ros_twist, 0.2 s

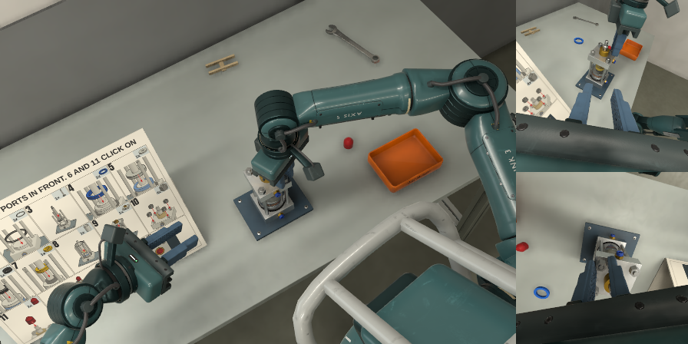R 465 -35 154, 0 1 -100, -44 90 1, 18. L 422 180 223, 30 -83 -47, -94 -34 0, 28. Base. Camera 43 138 1019, 46 -14 -88, -47 -88 -11

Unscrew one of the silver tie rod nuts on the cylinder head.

right_twist: {linear: {x: -0.001, y: 0.002, z: 0.036}, angular: {x: 0.00, y: 0.00, z: -0.56}}
right_gripper: {position: 0.018}
left_twist: {linear: {x: 0.000, y: 0.000, z: 0.000}, angular: {x: 0.00, y: 0.00, z: 0.00}}
left_gripper: {position: 0.028}
cmd_vel: {linear: {x: 0.000, y: 0.000}, angular: {z: 0.00}}
